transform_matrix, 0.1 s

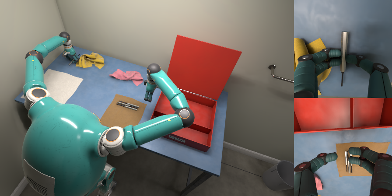R 469 -223 149, 1 -1 -100, -99 -12 -1, 23, tips 0 -20 130, 12 19 131, -12 19 131. L 584 526 3, 2 -1 -100, -8 100 -1, 8, tips 0 14 129, 12 -11 130, -12 -11 131. Base. Camera -192 -463 1053, 57 22 -79, 45 -89 7
right matrix: 0.121 -0.993 0.009 0.469 -0.993 -0.121 -0.005 -0.223 0.006 -0.009 -1.000 0.149; gripper: 0.023; thumb: 0.000 -0.020 0.130; index: 0.012 0.019 0.131; middle: -0.012 0.019 0.131
left matrix: -0.997 -0.081 0.016 0.584 -0.081 0.997 -0.006 0.526 -0.015 -0.007 -1.000 0.003; gripper: 0.008; thumb: 0.000 0.014 0.129; index: 0.012 -0.011 0.130; middle: -0.012 -0.011 0.131
base: 0.000 0.000 0.000

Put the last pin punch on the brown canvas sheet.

right matrix: 0.121 -0.993 0.010 0.469 -0.993 -0.121 -0.005 -0.223 0.006 -0.009 -1.000 0.149; gripper: 0.022; thumb: 0.000 -0.021 0.130; middle: -0.012 0.020 0.131
left matrix: -0.997 -0.081 0.011 0.584 -0.081 0.997 -0.013 0.526 -0.010 -0.014 -1.000 0.012; gripper: 0.000; thumb: 0.000 0.010 0.127; index: 0.012 -0.009 0.129; middle: -0.012 -0.008 0.129
